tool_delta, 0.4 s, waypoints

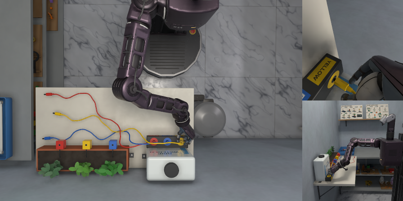R 169 1128 -217, -35 48 -80, 93 11 -34, 12, tips 13 22 104, 13 56 106, 5 37 62, -8 34 55, -18 33 50. Base. Camera 1207, 2 100 -2, 100 -2 0

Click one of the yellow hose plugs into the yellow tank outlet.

R497500498502500497500t500500500i500499500m500500500r500500500l500500499 B500500500
